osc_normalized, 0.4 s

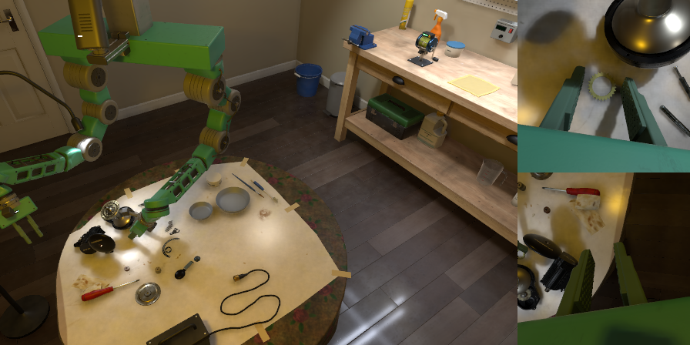R 537 -206 189, 27 50 -82, 88 -48 0, 26. L 315 -10 8, -7 -59 -81, -99 11 0, 47. Base. Camera 1098 650 1133, -73 -14 -67, -19 98 0

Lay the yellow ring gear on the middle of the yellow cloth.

[0.000, 0.000, 0.000, 0.000, 0.000, 0.000, 0.50, 0.001, 0.000, -0.003, 0.000, 0.000, 0.000, 0.45, 0.000, 0.000, 0.000]
